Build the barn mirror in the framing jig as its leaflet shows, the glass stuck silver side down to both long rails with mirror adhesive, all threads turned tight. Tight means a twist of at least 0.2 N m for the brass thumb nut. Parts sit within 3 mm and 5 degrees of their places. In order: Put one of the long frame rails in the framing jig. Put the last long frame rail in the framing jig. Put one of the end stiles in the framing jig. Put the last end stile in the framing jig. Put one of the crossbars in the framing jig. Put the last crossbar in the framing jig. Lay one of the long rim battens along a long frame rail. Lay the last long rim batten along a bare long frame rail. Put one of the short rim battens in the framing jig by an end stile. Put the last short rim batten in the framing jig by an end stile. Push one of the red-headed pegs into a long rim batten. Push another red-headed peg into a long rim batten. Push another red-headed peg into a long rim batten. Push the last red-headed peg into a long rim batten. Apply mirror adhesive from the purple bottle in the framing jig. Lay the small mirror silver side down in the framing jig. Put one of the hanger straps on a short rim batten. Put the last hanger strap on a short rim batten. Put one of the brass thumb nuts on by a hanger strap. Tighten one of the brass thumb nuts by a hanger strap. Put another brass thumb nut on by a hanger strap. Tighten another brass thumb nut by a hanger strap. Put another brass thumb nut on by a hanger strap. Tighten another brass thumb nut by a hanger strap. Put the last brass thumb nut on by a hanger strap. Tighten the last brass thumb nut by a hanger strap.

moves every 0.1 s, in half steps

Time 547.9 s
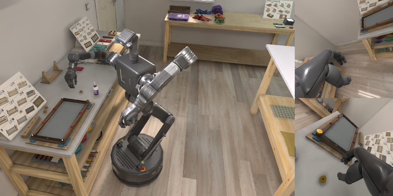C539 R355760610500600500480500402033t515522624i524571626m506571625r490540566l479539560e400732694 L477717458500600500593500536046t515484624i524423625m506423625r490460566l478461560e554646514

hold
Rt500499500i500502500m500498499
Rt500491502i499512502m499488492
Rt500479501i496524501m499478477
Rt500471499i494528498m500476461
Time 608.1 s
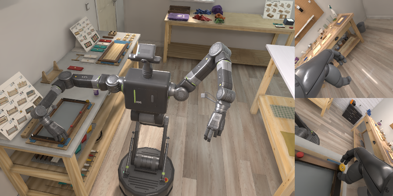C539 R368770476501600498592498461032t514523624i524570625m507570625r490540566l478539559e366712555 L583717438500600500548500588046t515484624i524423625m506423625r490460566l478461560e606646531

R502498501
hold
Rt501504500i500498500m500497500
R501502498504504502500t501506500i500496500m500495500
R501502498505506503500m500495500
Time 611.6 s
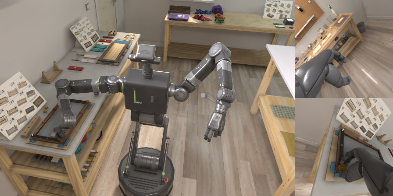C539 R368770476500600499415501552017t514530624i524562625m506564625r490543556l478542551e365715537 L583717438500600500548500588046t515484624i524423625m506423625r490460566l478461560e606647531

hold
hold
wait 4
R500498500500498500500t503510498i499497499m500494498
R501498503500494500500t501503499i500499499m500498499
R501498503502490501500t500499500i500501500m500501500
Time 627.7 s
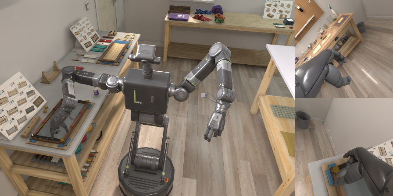C539 R368759477500600500414500449059t515498626i518598626m505545593r490540566l478539559e368707566 L583717438500600500548500588046t515484624i524423625m506423625r490460566l478461560e606647531

Rm501499482
Rt500496499
Rm500500496
R498500499t500508502i500498501
R489500515500506500500t500515502i500492501m500500499
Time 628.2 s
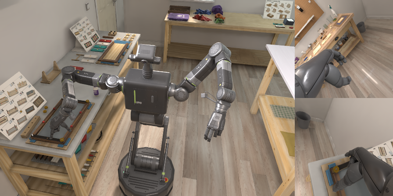C539 R368759477500600500414500449069t515489623i516603625m506544575r490540566l478539559e368707566 L583717438500600500548500588046t515484624i524423625m506423625r490460566l478461560e606647531

R477500536500514500500t500515500i500488501
R462500559500524500500t499511495i499488496
R446498579500532500500t499509489i499490490e527476561
R440498587500536500500t500511484i500489484e532478565
R439498589500538500500t501509487i501490487e533478562
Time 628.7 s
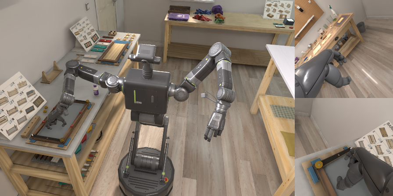C539 R358759491500600500406500467039t515510617i515584618m506544574r490540566l478539559e374702580 L583717438500600500548500588046t515484624i524423625m506423625r490460566l478461560e606647531

R440500587503538499500t502511492i502490492e532476554
R439500589503538499500t500503499i500501500e534478551
R439500589502536501500t501509498i501493497m500500498r500500498l501500499e534482546
R440498587502536501500t500502499i500495499m500500499r501500500l501500500e531486543
R440498587500536500500t501502499m500500501r500500501
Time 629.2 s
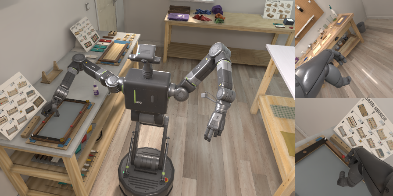C539 R342760515501600500400501500020t516523606i517572607m506544573r490540565l479539559e382697592 L583717438500600500548500588046t515484624i524423625m506423625r490460566l478461560e606646531

R439498589500538500500m500500501r500500501l500500501
R439498591502538501500t500499500i501497500
R442498588502536501500t500507498i501491497m500500497r500500497l500500498
R440498587502536501500t500501500i500501500m500499500r500500499l500499500
R440498587502536501500m500500501r500500501l500500501
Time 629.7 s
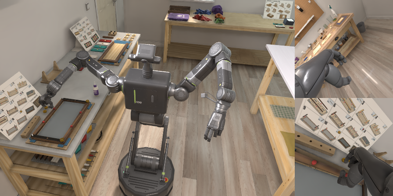C539 R326760539501600500406501533013t517526605i518564606m506544573r490540565l479539559e388694598 L583717438500600500548500588046t515484624i524423625m506423625r490460566l478461560e606646530

R439500589502536501500l500500501e506504507
R442500588501536503500
R448512580501534503500
R453528569502530501500
R469538543500518500500
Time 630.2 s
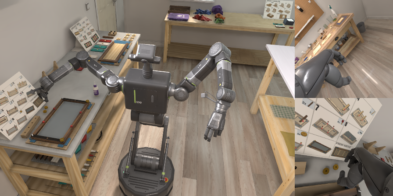C539 R311762562500600500421501562017t517524606i517570607m506544574r490540566l479539560e387695598 L583717438500600500548500588046t515484624i524423625m506423625r490460566l478461560e606647530

R488538517500508500500
R499524502
hold
hold
hold
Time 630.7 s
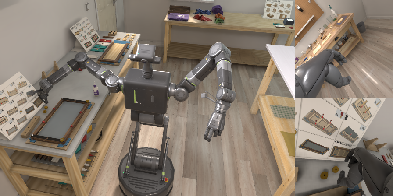C539 R308769567501600500425501566017t517524606i517570607m506544574r490540566l479539560e386697597 L583717438500600500548500588046t515484624i524423625m506423625r490460566l478461560e606647530

hold
hold
hold
R502496496
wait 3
R501510498
R501526498
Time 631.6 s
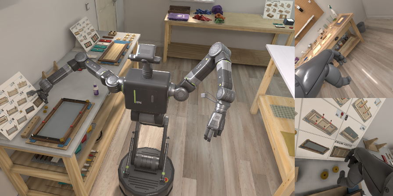C539 R308769566501600500425501566017t517524606i517570607m506544574r490540566l479539560e386697597 L583717438500600500548500588046t515484624i524423625m506423625r490460566l478461560e606647530

R501544498501500503500
R501554498
R503550499
R503538497
R503524499
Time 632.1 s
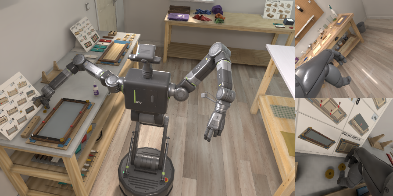C539 R308782566500600500425500566017t517524606i517570607m506544574r490540566l479539560e383700594 L583717438500600500548500588046t515484624i524423625m506423625r490460566l478461560e606647530

R501516498
R501512498
R502508496
hold
hold
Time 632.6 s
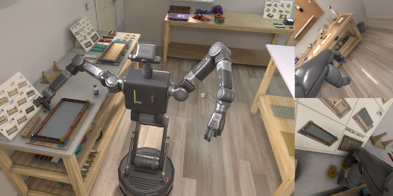C539 R308785566500600500425500566017t517524606i517570607m506544574r490540566l479539560e382700593 L583717438500600500548500588046t515484624i524423625m506423625r490460566l478461560e606647530

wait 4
R502496501
hold
hold
R502498496
hold
hold
R501500498
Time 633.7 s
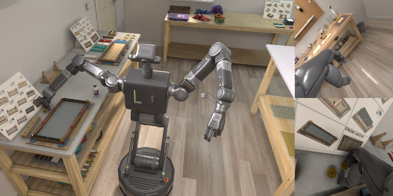C539 R308785567500600500425500566017t517524606i517570607m506544574r490540566l479539560e382700593 L583717438500600500548500588046t515484624i524423625m506423625r490460566l478461560e606647530

R501502498
hold
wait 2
Rt500504501i500496501
hold
Rt500504500i500495500
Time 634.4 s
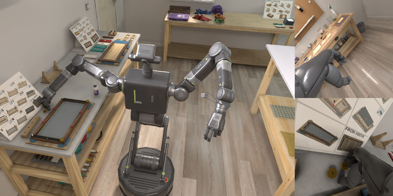C539 R308786567500600500425500566014t517526606i517568608m506544574r490540566l479539560e382700593 L583717438500600500548500588046t515484624i524423625m506423625r490460566l478461560e606647530

Ri501495500
Rt500499500i500499500
R502500496t500500499i500498499m500500499r500500499l500500499
Rt500503498i500496498m500500497r500500497l501500497
Ri501496498
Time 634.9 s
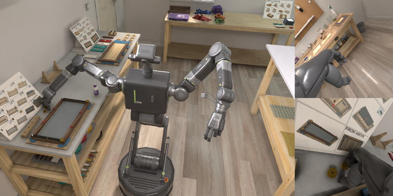C539 R308786567500600500425500566012t517527606i518565607m506544574r490540566l478539559e382701593 L583717438500600500548500588046t515484624i524423625m506423625r490460566l478461560e606647530

R501500498t501505499i501495499m500500497r500500497l501501497
Rm500500497r500500497
Rm500500497r500500497l500500498
Rm500500497r500500497l500500498
Rm500500497r500500497l500500498
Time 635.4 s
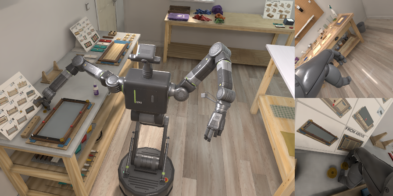C539 R308786567500600500425500566010t518529606i518564607m506544568r490540560l479540555e382701593 L583717438500600500548500588046t515484624i524423625m506423625r490460566l478461560e606647530

R501502498
Rm500500497r500501498l500501498
hold
hold
Ri500496499m500501499r499498500l500500499
hold
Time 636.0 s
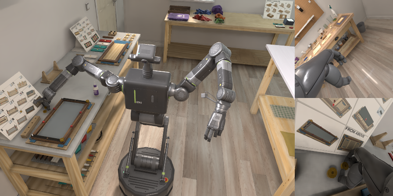C539 R308786567499600500425500566010t518529606i518564607m506544564r490541558l478541552e382701593 L583717438500600500548500588046t515484624i524423625m506423625r490460566l478461560e606647530

hold
Rr500499501
hold
Ri501497499
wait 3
R501486498
R501470498
